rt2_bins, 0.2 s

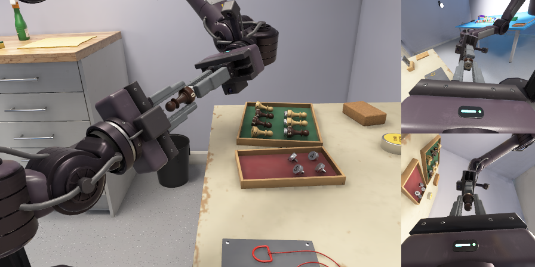R 445 285 191, -17 98 14, -42 -20 89, 26. L 442 316 197, 13 -98 -16, -96 -8 -28, 19. Camera 803 -10 350, -67 61 -43, 69 72 -5

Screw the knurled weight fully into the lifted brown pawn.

0 128 128 128 128 128 128 255 128 128 128 128 128 127 184
